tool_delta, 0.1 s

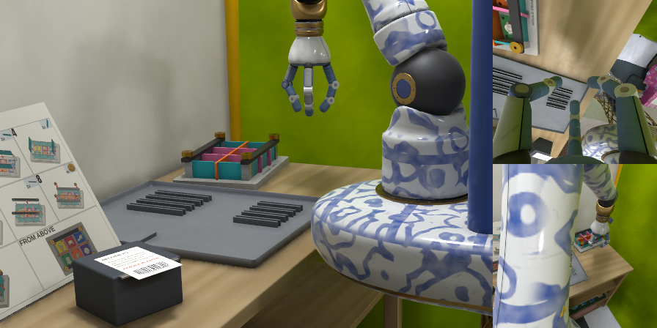R 123 294 1708, -1 100 0, 79 1 -61, 45, tips 0 -31 146, 26 15 146, -27 15 147. Base. Camera 1286, -1 24 97, 100 4 0

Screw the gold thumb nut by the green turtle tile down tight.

R506530493499500500501t500500500i500500500m500500500 B500500500
